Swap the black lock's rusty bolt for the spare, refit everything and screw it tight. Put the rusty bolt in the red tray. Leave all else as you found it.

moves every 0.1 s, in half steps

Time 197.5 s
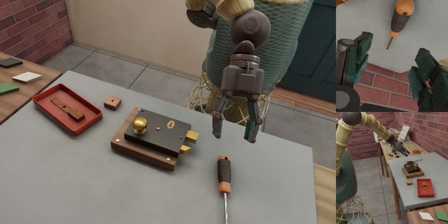C545 R548602343493577436599500489063e491501468

R500448545
R501472523
hold
hold
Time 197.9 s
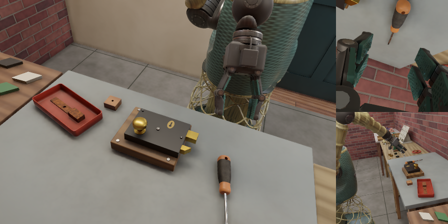C545 R548594350493577436599500490064e490498476

hold
hold
hold
hold
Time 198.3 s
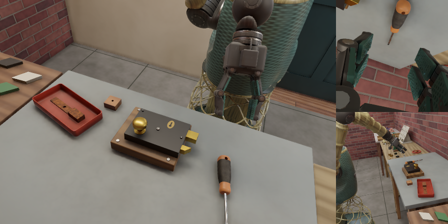C545 R548594349493577436599500490064e490498476

hold
hold
hold
hold
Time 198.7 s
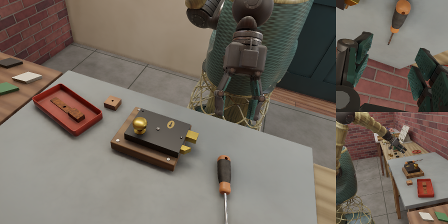C545 R548594349493577436599500490064e490498476

done
